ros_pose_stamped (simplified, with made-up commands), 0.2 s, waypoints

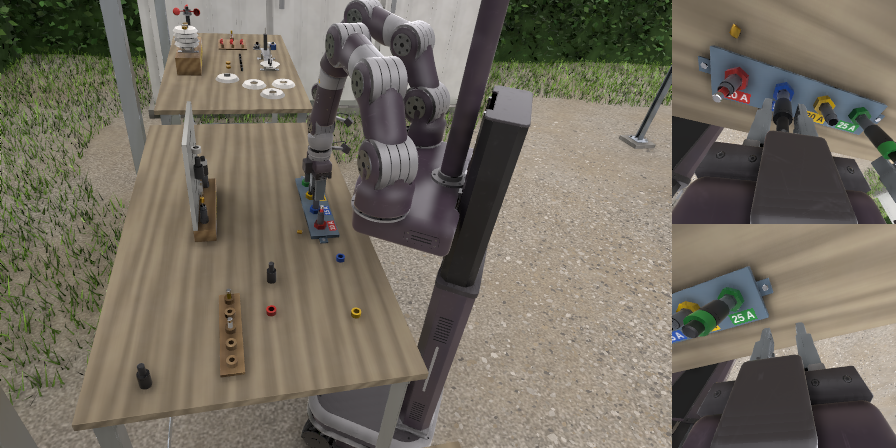R 398 -297 83, 0 1 -100, 47 -89 -1, 34. L 315 -75 80, 0 0 -100, 66 -75 0, 33. Base. Camera -107 1007 815, 25 -77 -59, -93 -36 8
right_pose: {position: {x: 0.3982, y: -0.2974, z: 0.0827}, orientation: {x: -0.971, y: -0.240, z: 0.001, w: 0.004}}
right_gripper: {position: 0.0336}
left_pose: {position: {x: 0.3146, y: -0.0747, z: 0.0799}, orientation: {x: 0.937, y: 0.350, z: 0.000, w: 0.001}}
left_gripper: {position: 0.0335}
base: {forward: 0.0000, left: 0.0000, turn_left: 0.000}

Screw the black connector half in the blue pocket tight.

right_pose: {position: {x: 0.3983, y: -0.2974, z: 0.0827}, orientation: {x: -0.971, y: -0.240, z: 0.001, w: 0.004}}
left_pose: {position: {x: 0.3145, y: -0.0741, z: 0.0797}, orientation: {x: 0.975, y: 0.224, z: 0.002, w: 0.002}}
left_gripper: {position: 0.0042}
base: {forward: -0.0001, left: 0.0000, turn_left: 0.000}
